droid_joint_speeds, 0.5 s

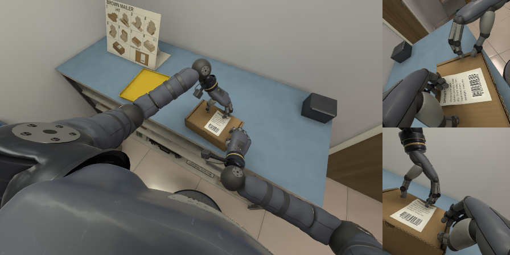R joints 30 26 -87 118 -37 -83 101, 433 6 891, 52 24 -82, 85 -12 50, 18, tips 15 30 125, 21 64 125, 4 63 125, -12 64 121, -27 66 109. L joints 38 24 -37 85 67 -84 -46, 520 101 890, -8 5 -100, -15 99 6, 62, tips 15 -9 124, 21 -84 126, 4 -88 126, -12 -85 122, -27 -87 109. Torso joints 757. Base. Head 26 60. Camera 106 29 1452, 45 22 -86, 44 -90 0

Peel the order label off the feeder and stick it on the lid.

[-0.02, 0.00, -0.01, -0.03, -0.03, 0.02, 0.02, 0.80, -0.001, -0.003, 0.000, 0.000, 0.000, 0.000, 0.000, 0.000, 0.000, 0.000, 0.000, 0.000, 0.000, 0.000, 0.000, -0.06, 0.09, 0.05, 0.14, 0.04, -0.03, 0.04, 0.32, 0.000, 0.000, 0.000, 0.000, 0.000, 0.000, 0.002, 0.011, 0.000, 0.000, 0.000, 0.000, 0.000, 0.000, 0.000, 0.000, 0.000, 0.000, 0.000, 0.00, 0.00]
